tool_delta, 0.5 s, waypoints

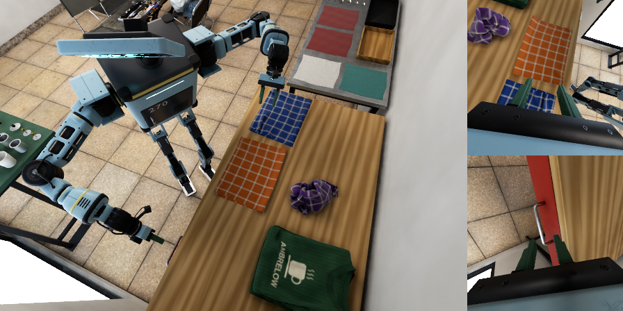R -375 1021 194, 46 87 -19, 80 -50 -33, 34. L 110 802 745, -20 82 -54, -94 0 35, 50. Base. Camera 1852, -5 86 51, 100 5 0

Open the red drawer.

R498491534497500500500 L500500500 B500500500
